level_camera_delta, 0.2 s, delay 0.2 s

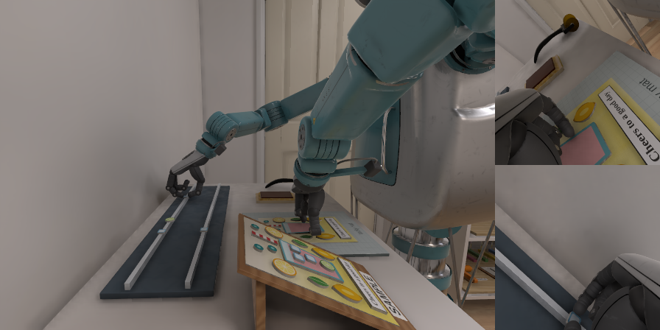R -174 218 711, -1 100 0, -100 -1 -3, 3, tips 17 32 107, 18 57 108, 6 44 74. L 122 227 518, 0 100 -1, 10 -1 -100, 30, tips 16 -16 107, 16 -77 108, 6 -45 63. Base. Camera 234, 0 17 99, 100 1 0

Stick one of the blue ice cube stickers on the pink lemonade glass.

R503494498500497500497t501506497i501496497m500500496 L503503475494500499499t500500500i500500500m500501510 B500500500
